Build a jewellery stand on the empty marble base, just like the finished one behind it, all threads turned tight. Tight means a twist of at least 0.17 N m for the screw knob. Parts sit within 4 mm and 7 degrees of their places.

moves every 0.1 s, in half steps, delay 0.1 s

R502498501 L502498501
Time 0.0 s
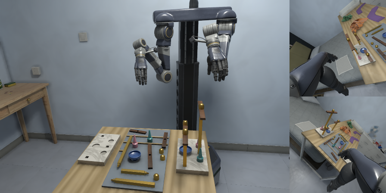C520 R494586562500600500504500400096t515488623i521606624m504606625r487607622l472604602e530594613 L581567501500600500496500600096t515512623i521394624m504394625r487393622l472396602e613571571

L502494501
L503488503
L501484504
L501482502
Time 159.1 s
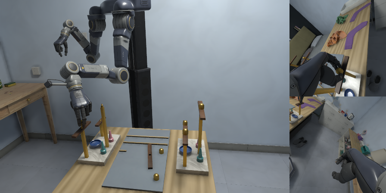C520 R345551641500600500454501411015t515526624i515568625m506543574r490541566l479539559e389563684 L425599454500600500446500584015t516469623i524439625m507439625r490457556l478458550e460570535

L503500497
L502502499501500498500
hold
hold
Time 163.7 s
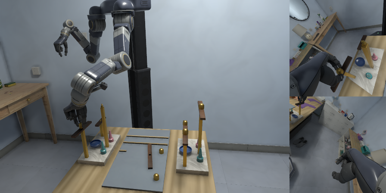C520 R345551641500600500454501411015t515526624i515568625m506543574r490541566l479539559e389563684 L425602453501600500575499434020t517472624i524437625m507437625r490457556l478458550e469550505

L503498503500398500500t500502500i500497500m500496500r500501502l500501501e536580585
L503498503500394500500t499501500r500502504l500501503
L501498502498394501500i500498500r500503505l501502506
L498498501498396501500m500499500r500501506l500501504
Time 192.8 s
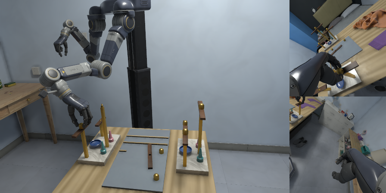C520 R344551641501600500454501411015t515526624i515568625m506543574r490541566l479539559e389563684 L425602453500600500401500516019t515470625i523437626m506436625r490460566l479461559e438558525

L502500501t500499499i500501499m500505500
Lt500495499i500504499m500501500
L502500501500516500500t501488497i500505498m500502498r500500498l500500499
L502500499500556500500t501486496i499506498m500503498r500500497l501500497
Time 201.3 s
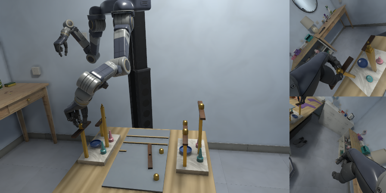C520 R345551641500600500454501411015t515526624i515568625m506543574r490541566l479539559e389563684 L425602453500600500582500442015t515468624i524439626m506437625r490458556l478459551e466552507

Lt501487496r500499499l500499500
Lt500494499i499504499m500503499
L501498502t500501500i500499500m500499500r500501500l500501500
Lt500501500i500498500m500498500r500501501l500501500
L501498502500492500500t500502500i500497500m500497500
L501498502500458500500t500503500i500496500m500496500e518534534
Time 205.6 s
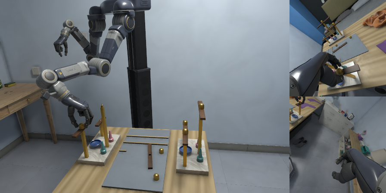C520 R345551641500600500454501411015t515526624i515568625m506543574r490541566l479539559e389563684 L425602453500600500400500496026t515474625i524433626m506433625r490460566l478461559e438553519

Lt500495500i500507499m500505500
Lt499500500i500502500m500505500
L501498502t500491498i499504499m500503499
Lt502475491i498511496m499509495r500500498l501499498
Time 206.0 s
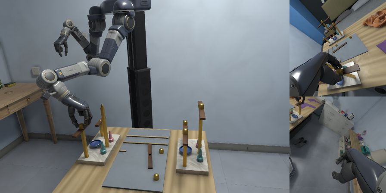C520 R345551641500600500454501411015t515526624i515568625m506543574r490541566l479539559e389563684 L425602453500600500400500496018t515472625i524439626m506439626r490460566l478461559e438553519

L500500500498506501500t504462482i497517492m499515491r500500497
L502500499498540501500t503470487i497514494m499513493l501499497
L502498501500578500500t503470488i497516494m500515493r500500497
L503498503500594500500t503471488m500516493r500500497l500500498
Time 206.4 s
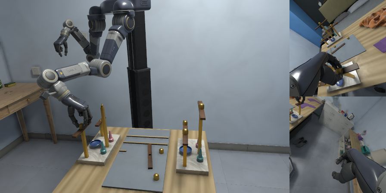C520 R344551641501600500454501411015t515526624i515568625m506543574r490541566l479539559e389563684 L425602453500600500400500509013t516467624i524440625m505438625r490460563l479460557e440556522

L503498503500596500500t503470487l500500498
L502498501500598500500t504467485i496518493m499517492r500500497l500500498
L502498499500598500500t504464482i495519492m499519491l500499498
L500498500500596500500t505462480i495520491m499520490r500499497l500499498
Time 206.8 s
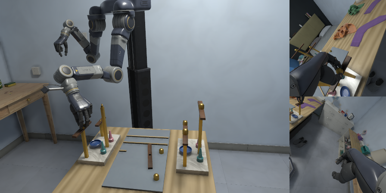C520 R345551641500600500454501411015t515526624i515568625m506543574r490541566l479539559e389563684 L425602453500600500440500580013t516468624i524440625m506438625r491460559l479460554e457570538

L501498502500596500500t505461480i496521491l500499498
L502498501500596500500t504461480i498522490r499499498
L504498501501598502500r499499499l500499499
L504498499501598502500
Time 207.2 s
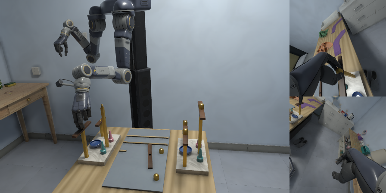C520 R345551641501600500454501411015t515526624i515568625m506543574r490541566l479539559e389563684 L425602454501600501500499600012t518467624i523440626m504440625r490459557l478459552e464573544

L502498499500596500500t501462480i494518492r500498499
L502498499500596500500m501520489e517490458
L502498499501592502500
L504498499501558502500
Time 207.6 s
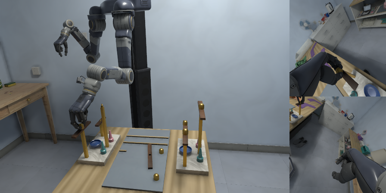C520 R345551641501600500454501411015t515526624i515568625m506543574r490541566l479539559e389563684 L425602453501600500574499568011t517466624i527444625m509436626r490457556l478458551e468572538

hold
Lt505463481i494515493m494525487
L501496504
Lt505466483i494513494m496522490
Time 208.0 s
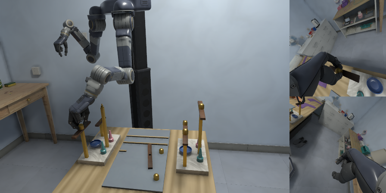C520 R345551641500600500454501411015t515526624i515568625m506543574r490541566l479539559e389563684 L425602453500600500584500554011t514466624i526445624m508436626r490457556l478458551e469571536

Lt504473489i495510496m498518492l500500499
Lt504481493i497506498m498514494r500499499
Lt504489497i499502499m498511496r500499498
Lt504495499i499500500m499508497r500500499
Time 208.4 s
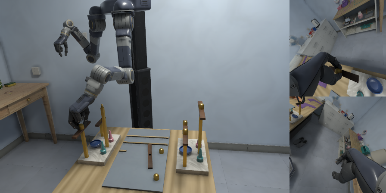C520 R345551641500600500454501411015t515526624i515568625m506543574r490541566l479539559e389563684 L425602453500600500584500554012t513466624i524444625m508435626r490457556l478458550e469571536

Lt503496499i499500500m499507497r500501501l500500501
Lt503497499i499500500m499506498r500501503l501501502
Lt502496499r500501503l501501503
Lr500501503l501501503
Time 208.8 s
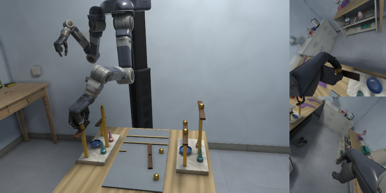C520 R345551641500600500454501411015t515526624i515568625m506543574r490541566l479539559e389563684 L425602453500600500584500554015t516469624i523441625m506436626r490457556l478458551e469571536

Lt500497499m500504498r500501503
L502492501i501500500r500501503l500501502
L502484501l500501502
L502476499m500503499r500501502l500501502
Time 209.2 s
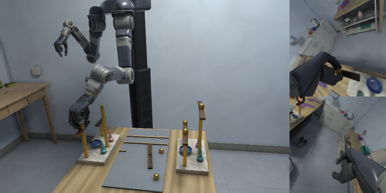C520 R345551641500600500454501411015t515526624i515568625m506543574r490541566l479539559e389563684 L425602453500600500584500554016t516470624i524441625m506437626r490459560l479460554e469571536

L502474501t500497500
L501476502i499500500r500500502l501500501
L501480502l501500501
Lt499497499
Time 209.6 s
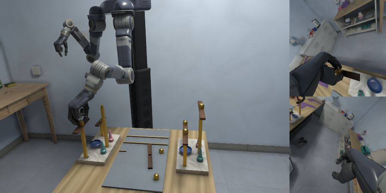C520 R345551641500600500454501411015t515526624i515568625m506543574r490541566l479539559e389563684 L425597453500600500584500554016t516470625i524441625m506437626r490459562l478461556e468570534

L502496501l500500501
hold
hold
Lm500502499
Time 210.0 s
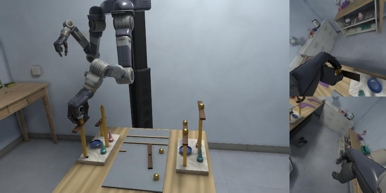C520 R345551641500600500454501411015t515526624i515568625m506543574r490541566l479539559e389563684 L425596453500600500584500554016t515470625i523441626m506437626r490459563l479461558e468570534

Lt500499500m500501500
Lt500501500i500499500m500499500
Lt500502500i500498500m500498500
Lt500503500i500496500m500497500
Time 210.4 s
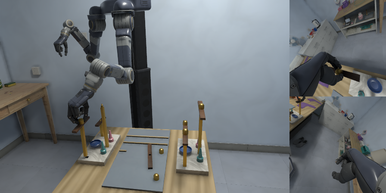C520 R345551641500600500454501411015t515526624i515568625m506543574r490541566l479539559e389563684 L425596453500600500584500554018t515471625i523440626m506436626r490459563l479461558e468570534

Lt500507500i500490500m500493500r500500501
Lt500508500i500488500m500492500l500500501
Lm500494499r500500502
Ll500500501
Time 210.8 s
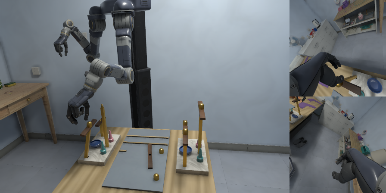C520 R345551641500600500454501411015t515526624i515568625m506543574r490541566l479539559e389563684 L425596453500600500584500554032t515477625i523431626m506429626r490459564l479461558e468570534

Lr500501501l500500501
hold
hold
hold
